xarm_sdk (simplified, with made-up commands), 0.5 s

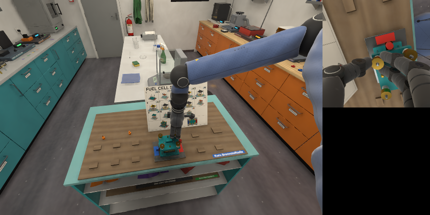R 610 -119 130, 1 0 -100, -98 22 -1, 12, tips 0 -18 176, 15 16 178, -15 15 178. Base. Head -4 42. Camera 141 -11 754, 74 -4 -67, -6 -100 0
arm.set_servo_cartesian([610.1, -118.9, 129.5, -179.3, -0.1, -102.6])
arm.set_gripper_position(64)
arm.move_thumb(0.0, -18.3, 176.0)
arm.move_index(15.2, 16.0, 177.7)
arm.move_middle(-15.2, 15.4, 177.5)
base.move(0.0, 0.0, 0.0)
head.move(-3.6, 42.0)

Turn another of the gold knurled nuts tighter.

arm.set_servo_cartesian([608.8, -121.2, 130.1, -179.3, 0.5, -157.3])
arm.set_gripper_position(0)
arm.move_thumb(0.0, -0.7, 168.3)
arm.move_index(15.2, 3.6, 173.0)
arm.move_middle(-15.2, 2.3, 172.8)
head.move(-3.8, 42.0)
